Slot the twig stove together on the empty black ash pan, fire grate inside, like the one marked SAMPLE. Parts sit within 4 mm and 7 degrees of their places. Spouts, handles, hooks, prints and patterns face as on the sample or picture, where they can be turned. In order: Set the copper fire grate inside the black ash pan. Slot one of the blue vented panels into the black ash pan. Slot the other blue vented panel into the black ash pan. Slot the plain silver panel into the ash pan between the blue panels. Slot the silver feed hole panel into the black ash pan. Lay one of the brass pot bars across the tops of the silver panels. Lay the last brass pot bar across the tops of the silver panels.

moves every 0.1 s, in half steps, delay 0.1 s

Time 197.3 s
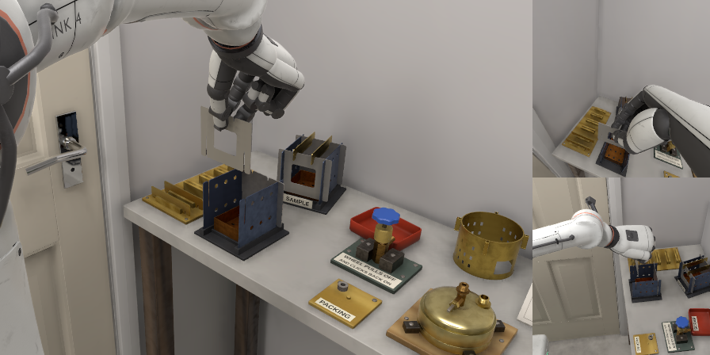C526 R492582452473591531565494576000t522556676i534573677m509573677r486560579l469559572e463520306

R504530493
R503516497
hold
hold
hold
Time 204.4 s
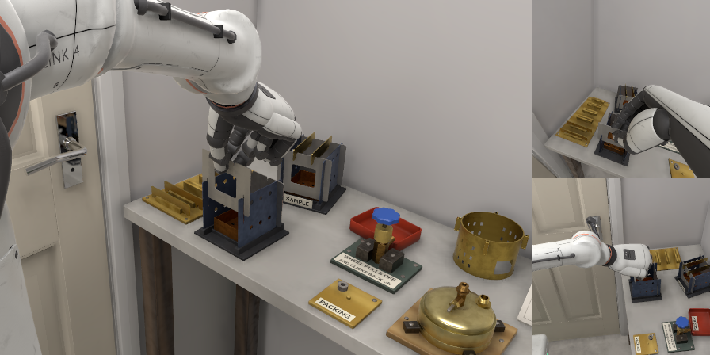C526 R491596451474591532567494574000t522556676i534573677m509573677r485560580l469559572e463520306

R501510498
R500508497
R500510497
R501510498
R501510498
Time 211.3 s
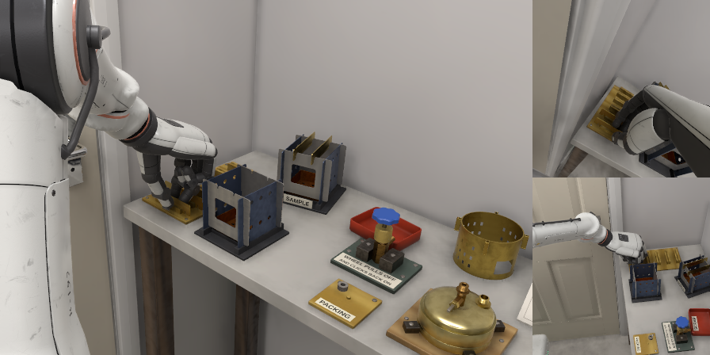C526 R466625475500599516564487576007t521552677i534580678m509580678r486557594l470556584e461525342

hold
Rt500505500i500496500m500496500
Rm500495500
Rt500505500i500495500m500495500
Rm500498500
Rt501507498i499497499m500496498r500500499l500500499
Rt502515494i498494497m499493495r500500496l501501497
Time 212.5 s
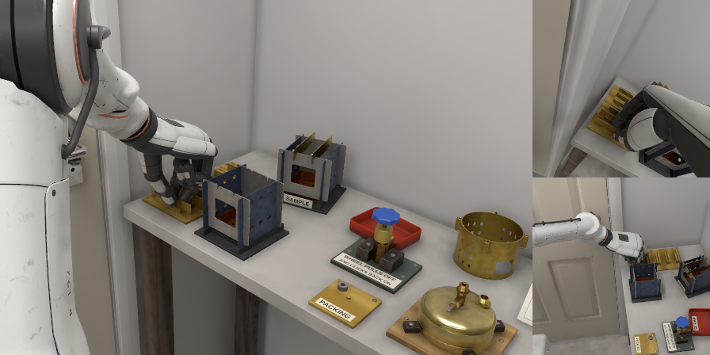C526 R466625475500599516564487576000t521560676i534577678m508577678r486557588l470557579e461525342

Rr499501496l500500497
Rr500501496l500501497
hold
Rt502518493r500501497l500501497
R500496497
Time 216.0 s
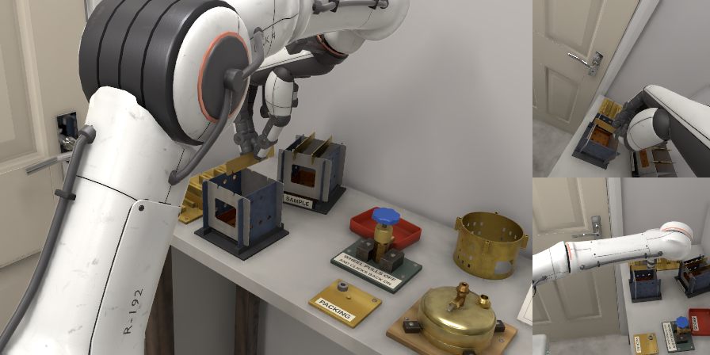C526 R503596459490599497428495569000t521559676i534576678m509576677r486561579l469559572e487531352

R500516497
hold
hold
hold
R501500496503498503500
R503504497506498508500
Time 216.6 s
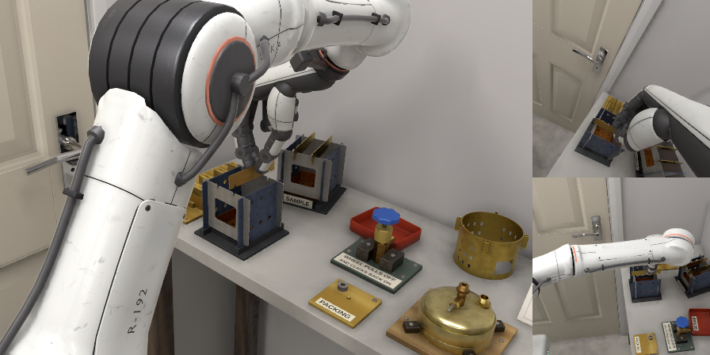C526 R503599458490599496427495568000t521559676i533576677m509576677r486561579l469559572e487532352

R504506495508498509500
R504508495508498509500
R501508496505498507500
R500510497
R498510499
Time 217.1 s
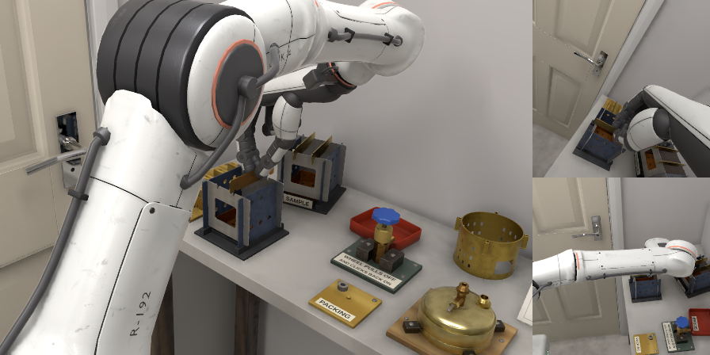C526 R504602458483598501426486566000t521559676i533576677m509576677r486561579l469559572e489532352

R500510497
R500508497
R500508497502500501500
R500508497
hold
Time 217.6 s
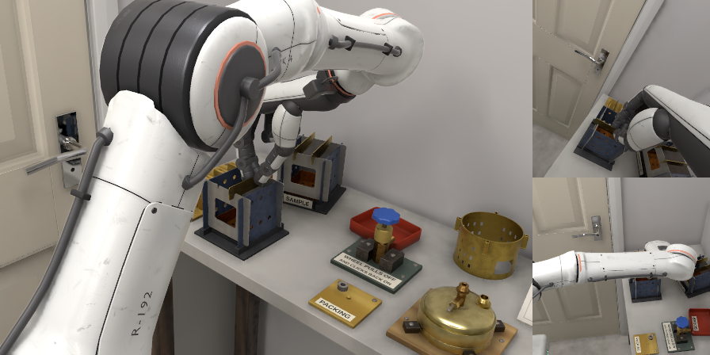C526 R503605458482598502426485566000t521559676i533576677m509576677r486561579l469559572e489532352

hold
Rt501513496i499492497m499493497
R501498498t500504499i500498499m500498499
R501494498t500499500i500501500m500501500
R500492497t500499500i499502500m500501500
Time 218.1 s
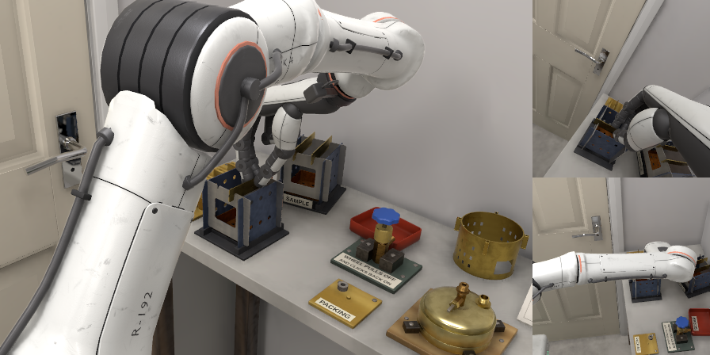C526 R504605458482598502426485566000t521558676i534576677m509577678r486561579l469559572e489532352

R500492497t500498500i499502500m500502500
Rt500498500i500502500m500502500
Rt500498500i500502500m500503500
Rt500497500r500499502l500499502
R500494497m500501500r500495505l501496504
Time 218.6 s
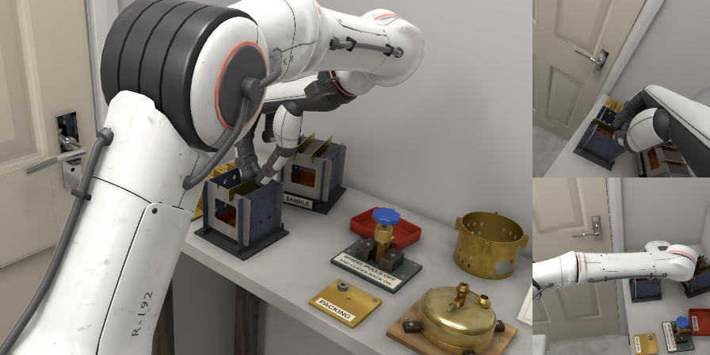C526 R504604458482598502426485566004t521555676i533580677m509580678r486561579l469559572e489532352

R500480497r500497508l501497507
R498462499500502500500l501499505
R493442502500510500500i501500501r500500504l501500503
R486434507500518500500r500500503l501500502
R478446510500528500500t500499500r500500503l500500502
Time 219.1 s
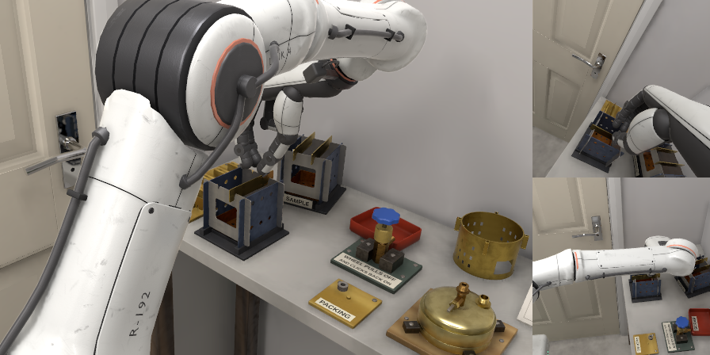C526 R503595459482598502430486570006t521553676i534580678m509581678r486557588l470556579e487530349

R476472514499534502500r500500503l500500502
R474490515499536502500r500500503l500500503
R474498515500536500500r500500503
R473504514500536500500l501500503
R473508514500536500500
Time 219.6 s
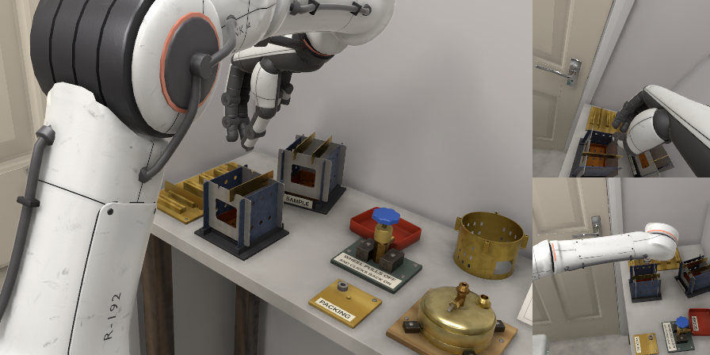C526 R496590464483598506456487589007t521552676i534580678m509581678r486557593l469555583e479525341

R472512515500536500500
R473514514498536499500
R474516515498536499500
R474516515498536499500
R473516514498536499500
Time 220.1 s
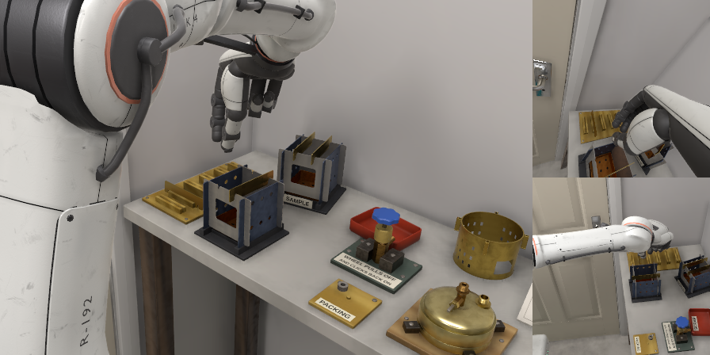C526 R489594469484598509488489599007t521552676i534580678m509581678r486557593l470555585e472522334

R473516514500536500500
R474514515500536500500
R474514515498536499500
R473516514498536499500
R473518514498534499500
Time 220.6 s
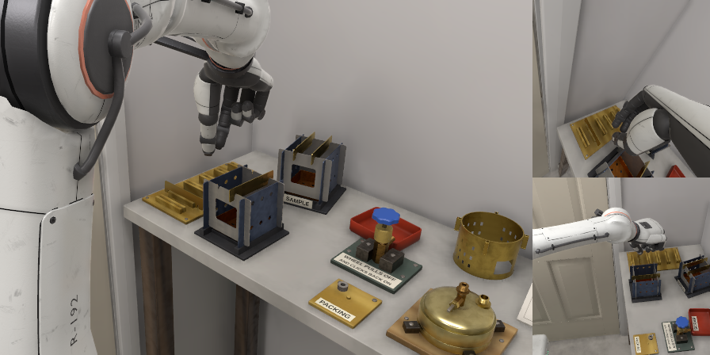C526 R482598474487598513522491597007t521552676i534580678m509581678r486557593l470555585e468522333

R474522515498534499500
R473528517498536499500
R473534517498536499500
R476542516498534499500
R480552515498530499500
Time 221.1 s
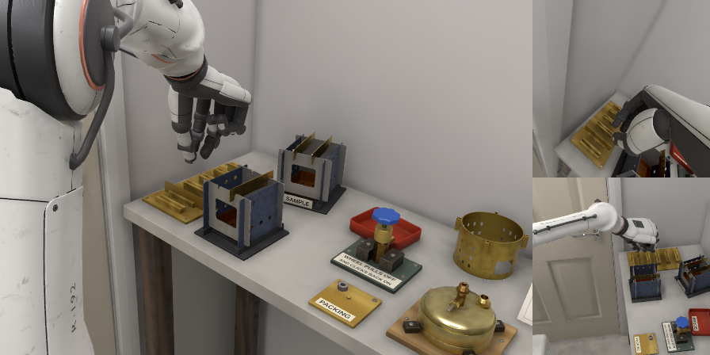C526 R474605479491599515553492585007t521552676i534580678m509581678r486557593l470555585e465523339

R484558510498524499500
R489552504498514499500
R496538499
R500520497500502500500
hold
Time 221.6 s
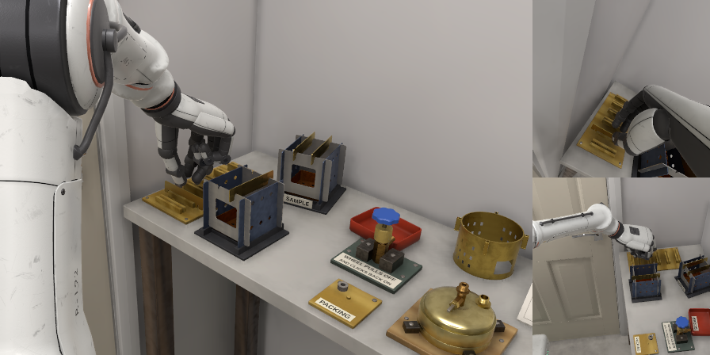C526 R471619481494599514565493576007t521552676i534580678m509581678r486557593l470555585e463526345

hold
R500508500
R500518500
R501522498
R501518498
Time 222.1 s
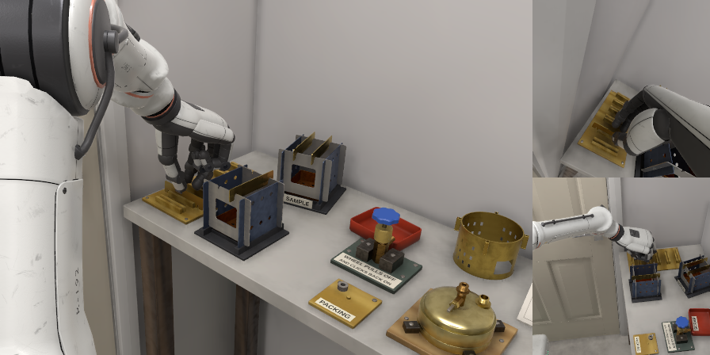C526 R471622481494599514565493576007t521552676i534580678m509581678r486557593l470555585e463526347

R501516498
R501514498
hold
R500500497
hold
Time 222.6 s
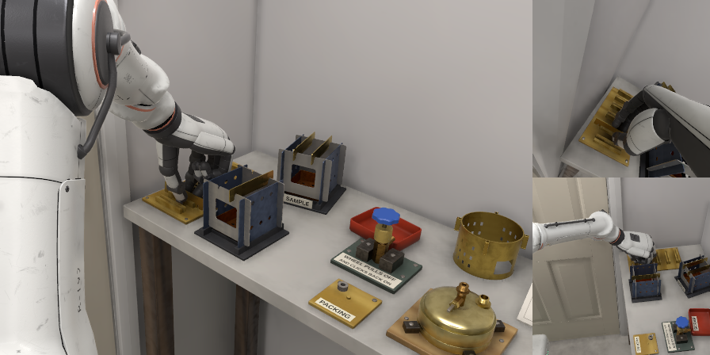C526 R471625481494599514565493576007t521552676i534580678m509581678r486557593l470555585e463527348

hold
Rt501501501i500496500m500497500
Rt501504501i500494500m500495500
Ri500493500m500498500
Rt500504499i499497499m500498499
Rt501506497i499498498m500497497r500500498l500500498
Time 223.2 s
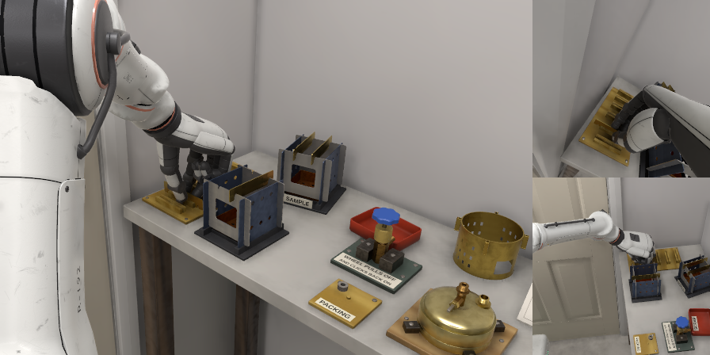C526 R471625481494599514565493576002t521554678i534575679m509579679r486557593l470555585e463527348

Rt501509497i499496498m500493498r500500497l500500497
Rr500500496l500500497
Ri499495499m500495499l500501497
Ri498494498r499501497
Rt500508498i498493498m499496498l501501498
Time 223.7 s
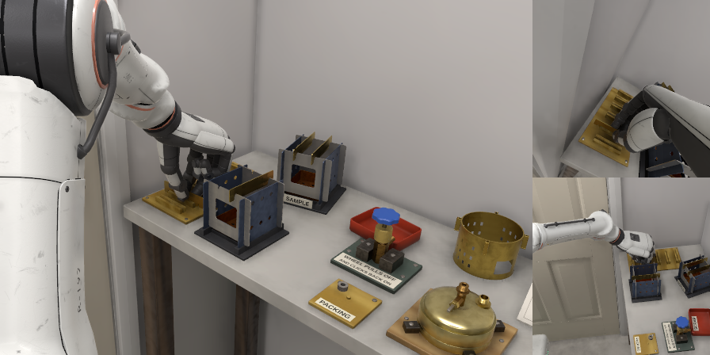C526 R471625481494599515565493576000t522556676i534575678m509577678r486557589l470556581e463527348

hold
R500500497t501510497m499495498r500501498l501500498
R500494497
R501486498t501512496i498492497m500494498r500501497l500500498
R501472498
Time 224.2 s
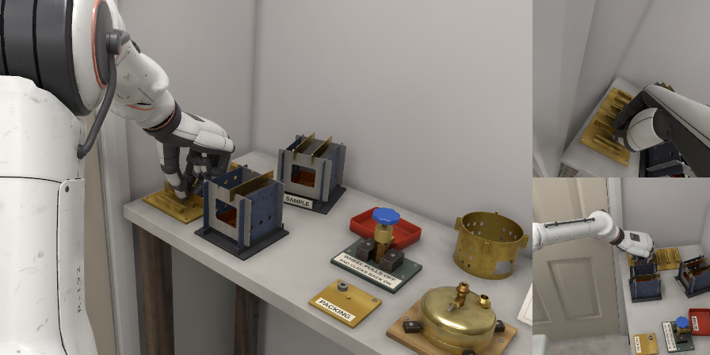C526 R471625481494599514565493576000t521557676i534575679m509577678r486559586l470557578e463526348

R503456497501498498500t501513495i498491496m500494497r500501498l500501498
R505438494501490498500t501515495i498491496m499494497r500501497l500501498
R511428491500482500500m499493497r500501497l501501497
R517430488499474502500t502517495r500501496l501501497
R520444485500466503500l500501497
